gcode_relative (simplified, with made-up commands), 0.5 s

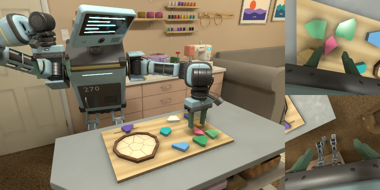R 389 -166 1142, 0 0 -100, 0 -100 0, 110. L 582 417 923, 0 0 -100, 21 -98 0, 53. Camera 1156 67 1302, -92 18 -35, 21 98 -3

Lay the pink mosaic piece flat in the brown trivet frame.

T2 G91 G1 X5.6 Y5.8 Z-8.4 A0.2 B-0.1 C4.8 S53.5
